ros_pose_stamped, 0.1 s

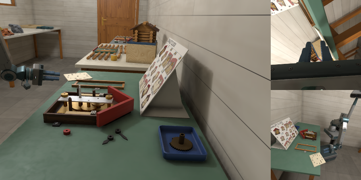R 492 466 851, 99 1 -17, -16 41 -90, 22. Base. Camera 414 -680 1186, 41 84 -35, 91 -42 5
pose: {position: {x: 0.4925, y: 0.4663, z: 0.8506}, orientation: {x: -0.417, y: 0.640, z: -0.349, w: 0.543}}
gripper: {position: 0.0218}
base: {forward: 0.0000, left: 0.0000, turn_left: 0.000}

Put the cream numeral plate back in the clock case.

pose: {position: {x: 0.4975, y: 0.5155, z: 0.8350}, orientation: {x: -0.494, y: 0.532, z: -0.441, w: 0.528}}
base: {forward: -0.0001, left: 0.0000, turn_left: 0.000}
